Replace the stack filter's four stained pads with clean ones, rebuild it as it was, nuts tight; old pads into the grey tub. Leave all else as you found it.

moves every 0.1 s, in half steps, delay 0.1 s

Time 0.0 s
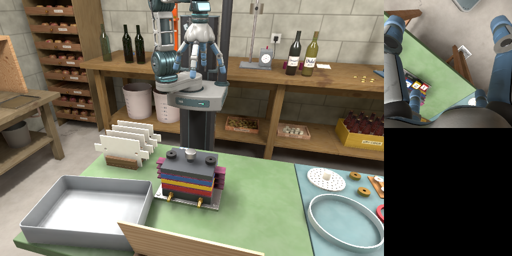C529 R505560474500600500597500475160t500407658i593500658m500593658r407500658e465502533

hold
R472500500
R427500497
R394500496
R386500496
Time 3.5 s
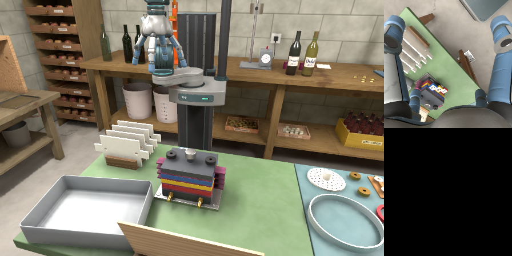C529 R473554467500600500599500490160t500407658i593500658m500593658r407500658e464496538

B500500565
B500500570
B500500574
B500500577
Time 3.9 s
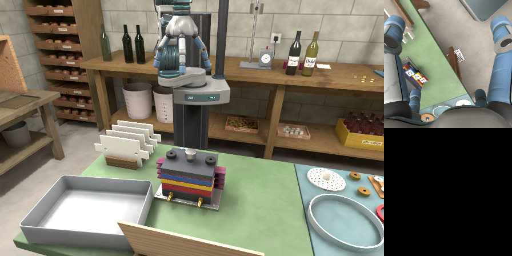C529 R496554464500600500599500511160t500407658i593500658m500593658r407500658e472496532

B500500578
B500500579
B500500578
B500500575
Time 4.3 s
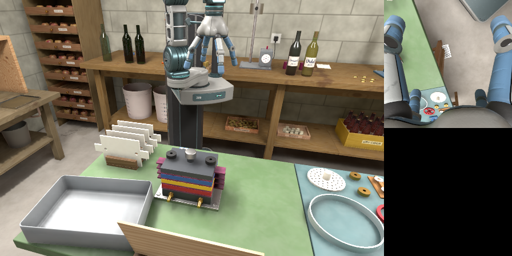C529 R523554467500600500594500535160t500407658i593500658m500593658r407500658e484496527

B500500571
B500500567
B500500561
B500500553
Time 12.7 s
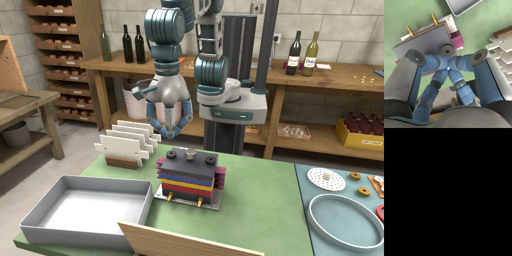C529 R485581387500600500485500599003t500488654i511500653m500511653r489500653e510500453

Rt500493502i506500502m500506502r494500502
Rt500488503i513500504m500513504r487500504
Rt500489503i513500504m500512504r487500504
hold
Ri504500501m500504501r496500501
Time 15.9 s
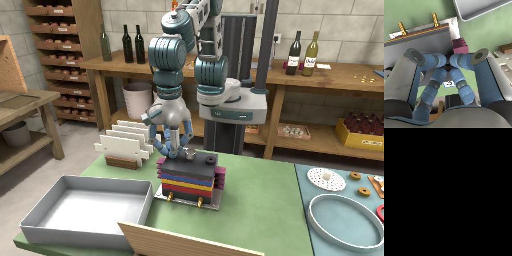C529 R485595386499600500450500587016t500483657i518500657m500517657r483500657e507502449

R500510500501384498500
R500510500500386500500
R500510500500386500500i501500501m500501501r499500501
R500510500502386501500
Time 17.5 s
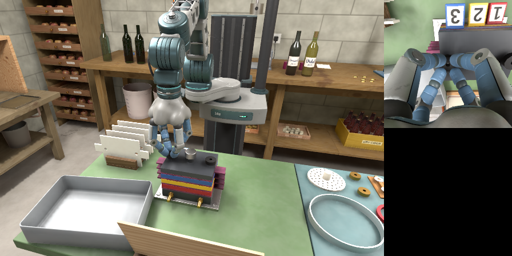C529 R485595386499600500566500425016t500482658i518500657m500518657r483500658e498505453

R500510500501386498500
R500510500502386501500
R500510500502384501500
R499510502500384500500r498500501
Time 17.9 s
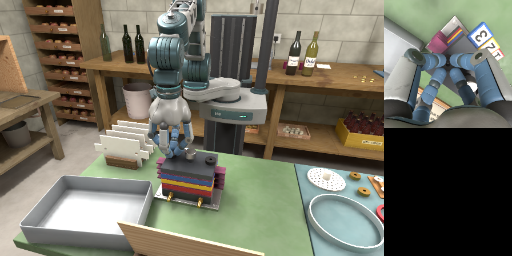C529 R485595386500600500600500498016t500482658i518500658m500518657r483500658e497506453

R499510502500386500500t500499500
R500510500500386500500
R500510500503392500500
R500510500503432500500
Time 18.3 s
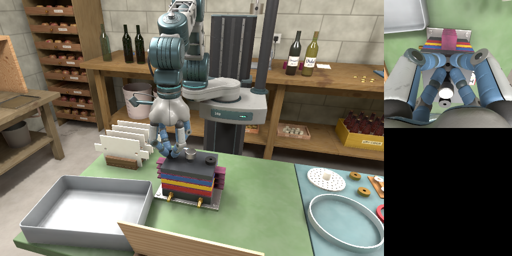C529 R485595387500600499569500573016t500482657i517500658m500518657r482500658e496507454

R500510500500474500500
Rt500499501
hold
R500508500i502500500
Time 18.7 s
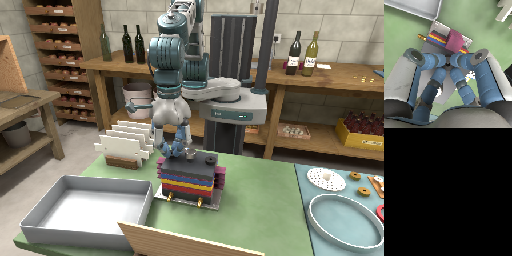C529 R485595386500600499552501585016t500482658i518500658m500518657r482500658e496507454

R500498500
R500486500501506498500r498500500
R500486500500544500500
R499492502500588500500i499500500r500500499
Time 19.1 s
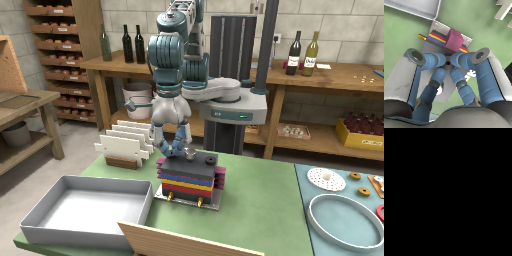C529 R485594386500600500557500582018t500482658i519500658m500518658r481500658e496507454

R500500500500608500500t500501500m500499500r501500500
R500502500500612500500e500500497
R500500500500612500500t500501499r501500500
R499500502500614500500
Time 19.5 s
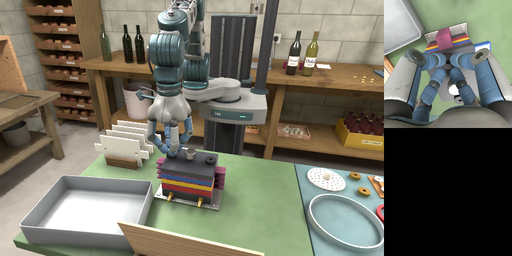C529 R485593387500600499600500507016t500482658i518500658m500517658r482500658e497506454

R501502498501614498500
R501502498501612498500
R500500500500612500500
R499500502500612500500
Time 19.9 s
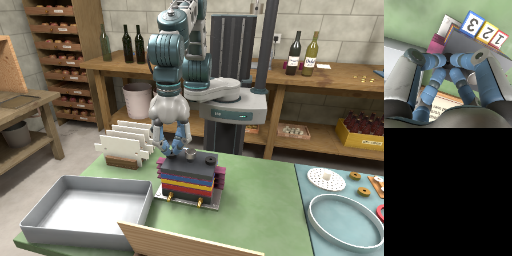C529 R485593387500600500572500430016t500483657i518500658m500517658r482500658e498505453

R500500500500612500500
R500500500500612500500
R500502500500612500500
R500502500500612500500
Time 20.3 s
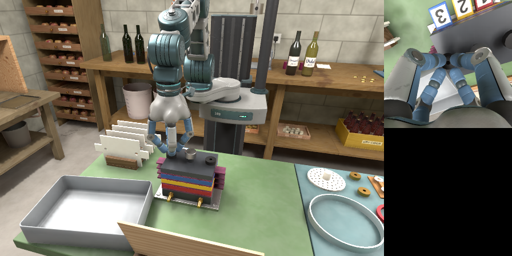C529 R485594387500600500497500400016t500483657i518500658m500517658r482500658e500503453

R500502500500612500500
R500500500500612500500e504500498
R500500500500612500500
R499500502500614500500
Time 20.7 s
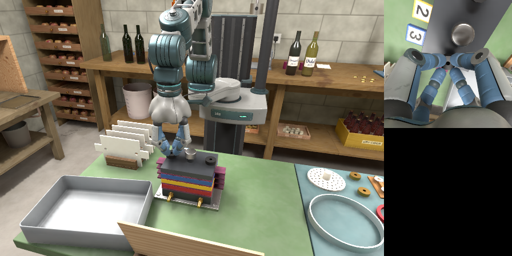C529 R485594387500600500424500435016t500483657i518500658m500517658r482500658e502503452

R500502500500614500500
R501502498500612500500
R500500500500612500500
R500500500500612500500
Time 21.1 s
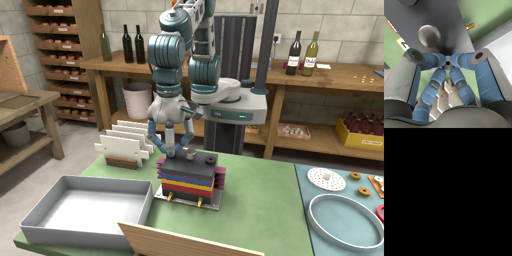C529 R485594387500600500401500514016t500483657i518500658m500517658r482500658e504502451

R500500500500612500500
R500500500499612502500e508498499
R500500500499612502500
R499502502500612500500
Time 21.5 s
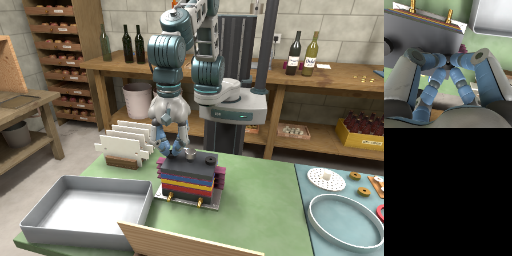C529 R485594387500600500443500582016t500483657i518500658m500517658r482500658e507502450

R502502501500612500500
R503502500500604500500
R500508500500566500500
R498514499500518500500
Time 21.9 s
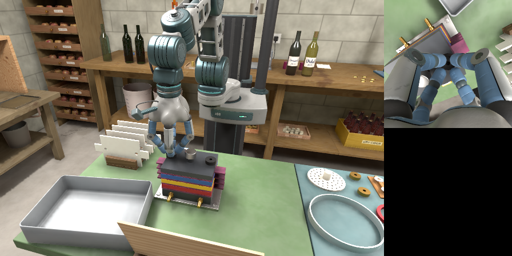C529 R485595387500600500509500600015t500483657i518500658m500517658r482500658e509502448

R498512499500458500500
R500510500500410500500t500499501
R500510500502388501500m500501500
R500510500502384501500t500498501
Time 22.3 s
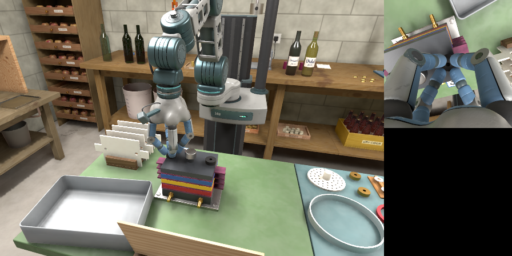C529 R485595387500600499469500595015t500483657i518500657m500517658r482500658e508502449

R500510500501386498500
R500510500501386498500e478504505
R500510500500384500500t500498502
R500510500502384501500
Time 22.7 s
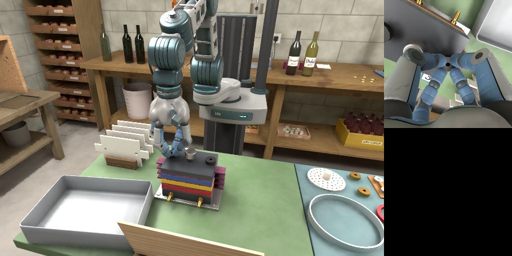C529 R485595387500600499405500532015t500483657i518500657m500518657r482500657e504502451

R500510500502384501500t500497502r501500500
R500510500503384500500
R500510500501384498500
R500512500500384500500
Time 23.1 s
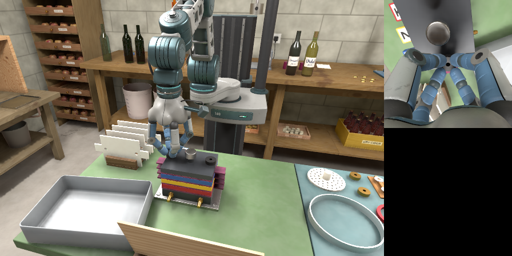C529 R485595386500600500413500451015t500484657i518500657m500518658r482500658e502503451

R500510500500384500500t500496502
R500510500502386501500
R500512500502386501500i499500500m500500499
R500512500500384500500t500495502
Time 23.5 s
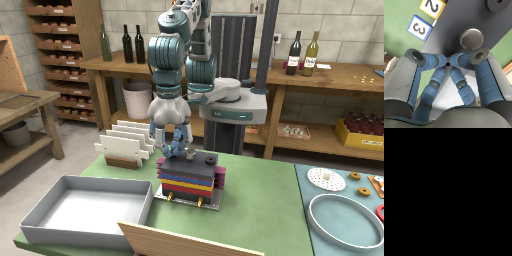C529 R485595386500600500478500402015t500483657i518500657m500518657r482500658e500504452

R500510500500384500500
R500510500500384500500
R499510502500384500500t500495502m500500501r501500499e486510504
R499510502500384500500e486510504
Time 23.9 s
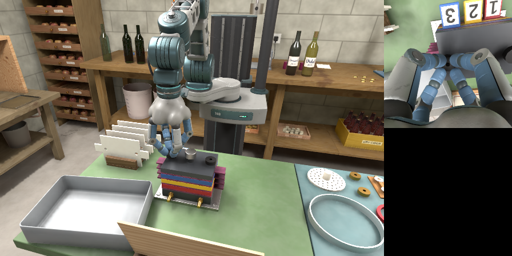C529 R485595386500600500558500419016t500483657i518500657m500518657r482500658e498505453

R499510502500386500500e490508502
R500510500500386500500e492506501
R499510502500384500500t500494502
R499510502500384500500
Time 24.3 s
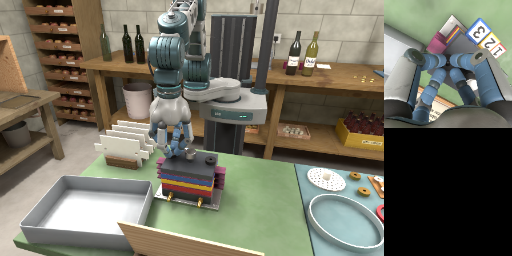C529 R485595386500600500599500488016t500483657i517500657m500518657r482500657e497506453

R499510502500386500500r501500500
R500510500500386500500t500498501i501500500
R500510500500384500500t500502499
R500510500502392501500t500504499
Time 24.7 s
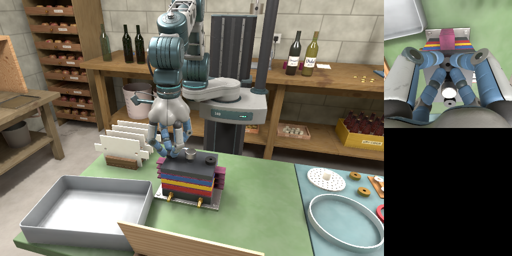C529 R485595386500600500576500566021t500478659i518500657m500518657r482500657e496507454

R500510500502430501500t500504499i500500501
Rt500504499
hold
Rt500504498
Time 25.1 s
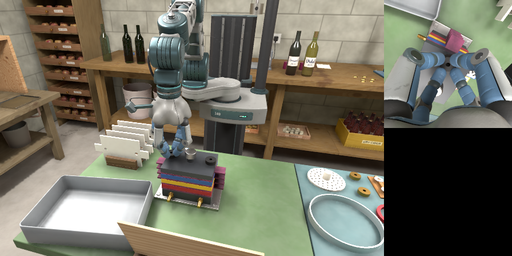C529 R485595386500600500553500585018t500480658i518500657m500518657r483500657e496507454

R499508502t500504498
R500496500t500504498r500500501
R500486500500506500500t500504499
R500488500500544500500t500501500
R499494502500586500500t500499501
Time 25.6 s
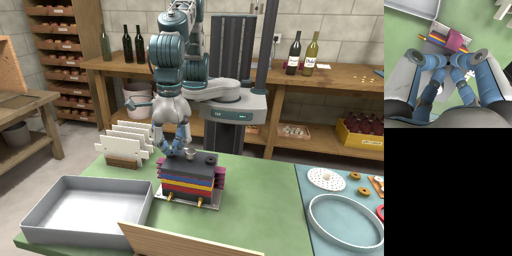C529 R485593387500600500564500577014t500485657i518500658m500518658r482500658e496506454

R500500500500608500500t500498501
R500500500500612500500
R500500500500612500500t500499500r500500499e500500500
R500502500500612500500
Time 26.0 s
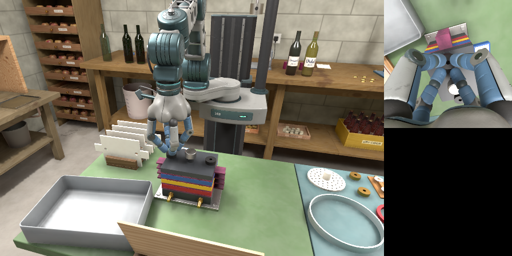C529 R485593386500600500600500507016t500483658i518500658m500518658r482500658e497506454

R500502500500612500500
R503500500500612500500
R502500501500614500500
R499502502500614500500
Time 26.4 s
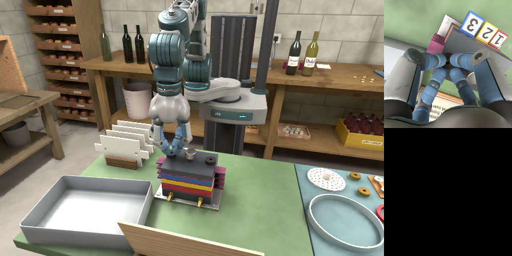C529 R485593387500600500572500430017t500483657i518500658m500518658r483500657e498505454

R498502499500612500500
R501500498500612500500
R500500500500612500500
R499500502500612500500
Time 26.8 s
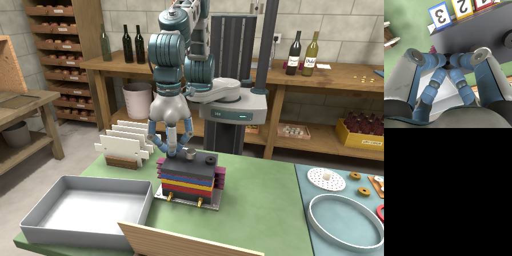C529 R485593386500600500497500400017t500483657i518500658m500518658r482500657e500504453

R499502502500612500500e503498500
R500502500500612500500
R500500500500612500500
R501500498500612500500
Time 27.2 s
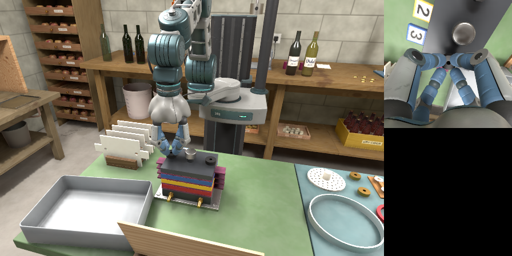C529 R485594387500600500424500435017t500483657i518500658m500518658r482500657e502503452

R500502500500612500500
R499502502500614500500
R500500500500614500500
R501500498499612502500
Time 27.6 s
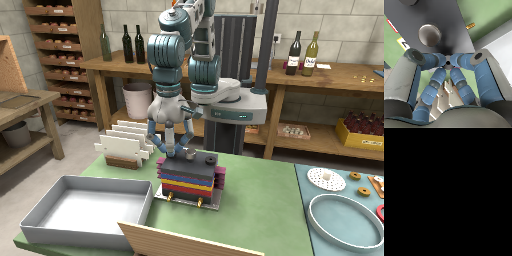C529 R485594387500600500401500514017t500482657i518500658m500518658r482500657e504502451

R500500500499612502500
R500500500500612500500e507498498
R500500500500612500500
R499502502500612500500
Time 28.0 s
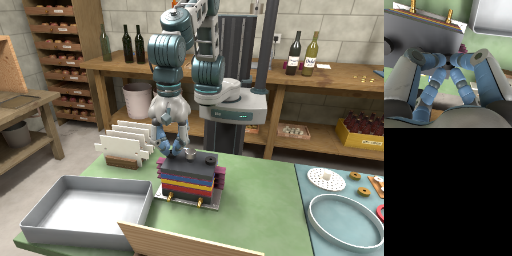C529 R485594386500600500435500576017t500482657i518500658m500518658r482500657e506502450

R502502501500612500500
R500502500500604500500
R500508500500566500500
R500514500500516500500
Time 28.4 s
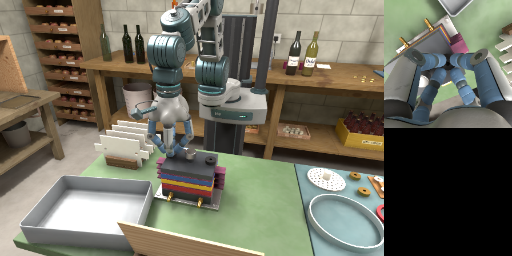C529 R485594387500600500507500600017t500482657i518500658m500518658r482500657e509502449

R500512500500458500500
R500510500500412500500
R500510500502390501500t500499501
R500510500502384501500i500500499m500499500r499500501
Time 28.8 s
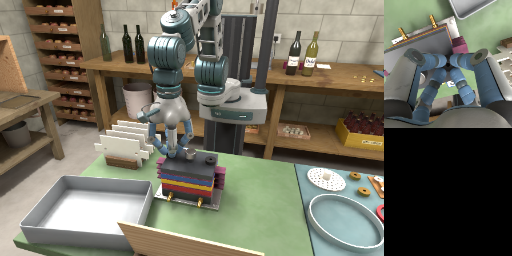C529 R485595387500600499460500592016t500483657i518500658m500518658r483500657e508502449

R500510500503384500500e479506503
R500510500501384498500t500498501
R500510500501384498500m500499499
R502510501500384500500
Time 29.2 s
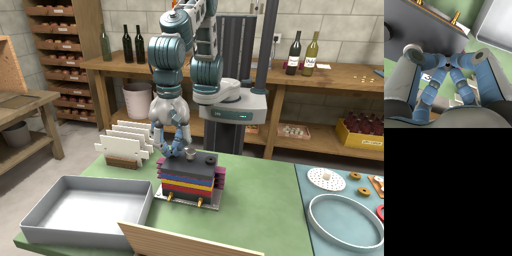C529 R485595386500600499409500541016t500483657i518500657m500518658r483500657e505502450

R502510501502384501500r499500501
R500510500502384501500
R500510500503384500500
R499510502501384498500t500497501i500500501
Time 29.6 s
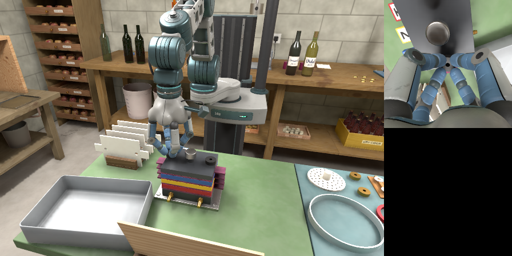C529 R485595386500600500413500450016t500483657i518500657m500518657r483500657e502503451

R499510502500386500500
R502510501500386500500
R502510501502384501500m500499500r498500501
R499510502502384501500t500498502
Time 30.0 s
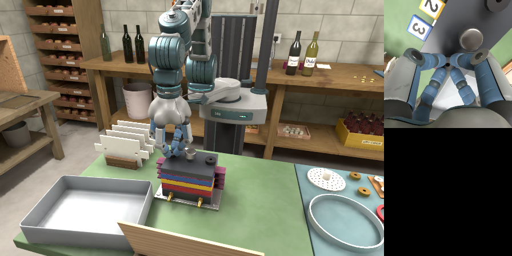C529 R485595386500600500478500402016t500483657i518500658m500518657r483500657e501504452

R499510502501384498500
R499510502501386498500t500497502e483510504
R499510502500386500500
R499510502500384500500
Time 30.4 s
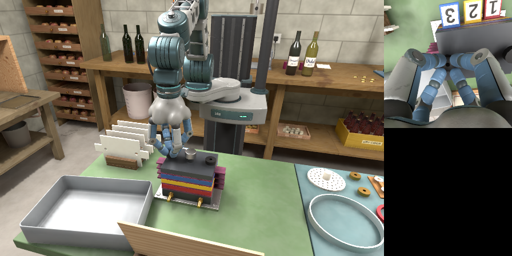C529 R485595386500600500549500413016t500483658i518500658m500518657r483500657e499505453

R500510500502384501500
R499510502502384501500
R499510502500386500500m500498500
R499510502501386498500r498500501
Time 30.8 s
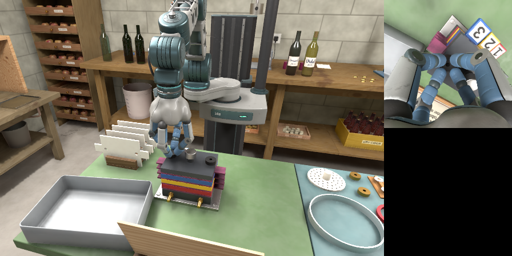C529 R485595386500600500599500488016t500483658i518500658m500518658r483500657e497506454

R500510500501384498500
R500510500500384500500
R500510500500384500500
R500510500500392500500i500500499
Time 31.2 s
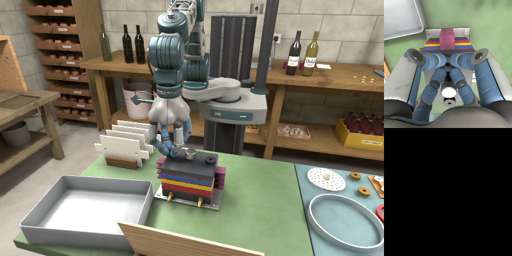C529 R485595387500600500575500566016t500483658i518500658m500517658r482500657e496506454

R500510500500432500500m500499499
R500510500500472500500t500496501
hold
hold
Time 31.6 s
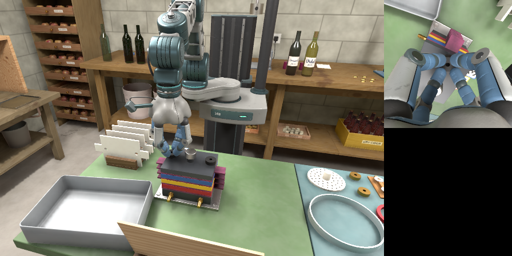C529 R485595387500600499552501585016t500482657i518500657m500517657r482500657e496507454

R501496498t500497501
R501486498503506500500i500500501
R500486500502546501500t500499500
R499494502500588500500t500502499m500501500r501500499
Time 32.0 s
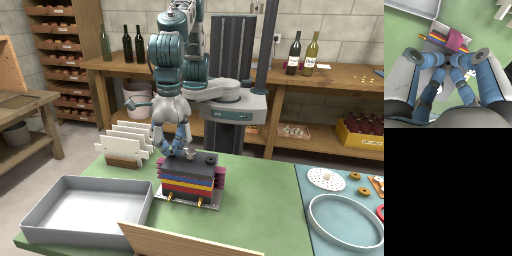C529 R485593386500600500564500577019t500479658i518500657m500517657r481500658e496506454

R499500502500608500500t500503499e499498502
R500502500500612500500
R500500500500612500500
R500500500500612500500
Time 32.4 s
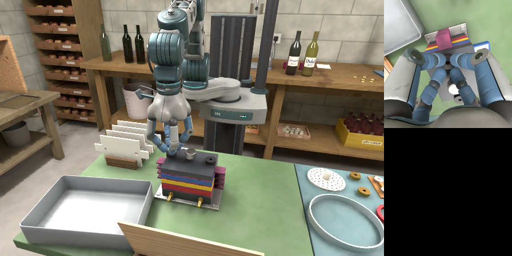C529 R485593387500600500600500507017t500482657i518500658m500518657r482500657e497505454

R500500500500612500500
R500502500500612500500
R501502498500612500500
R500502500500612500500
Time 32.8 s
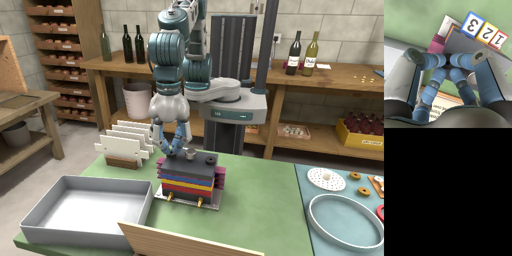C529 R485593387500600500572500431017t500482657i518500658m500518657r482500657e499504453

R500500500500614500500
R500500500500614500500
R500500500500612500500e501500498
R500500500500612500500
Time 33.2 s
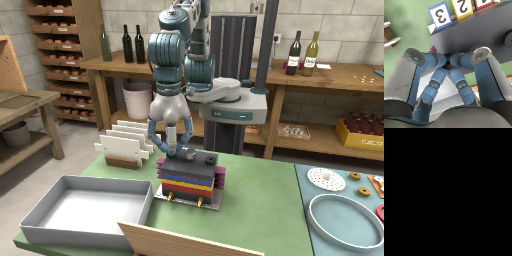C529 R485593386500600500496500400017t500482657i518500658m500518657r482500657e500504453

R499502502498612499500
R501502498498612499500
R500500500500612500500
R499500502500612500500
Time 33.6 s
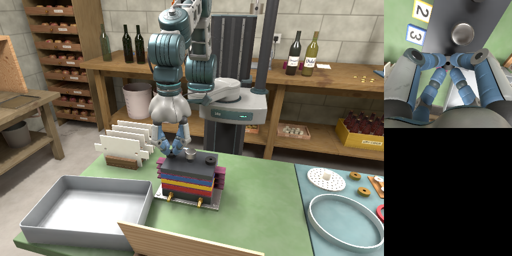C529 R485593386500600500424500436017t500482657i518500658m500518657r482500657e502503452

R500502500500612500500
R500500500500612500500
R500500500500612500500
R500500500500612500500
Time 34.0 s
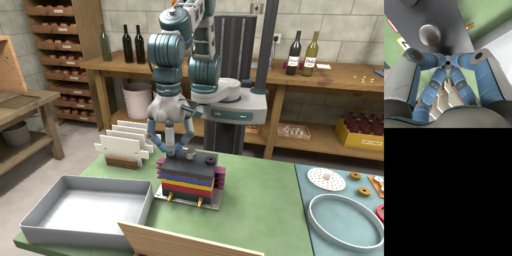C529 R485593387500600500401500513017t500482657i518500658m500518657r482500657e504502451

R500502500500612500500
R500502500500612500500
R500500500500612500500e508500496
R500500500500612500500
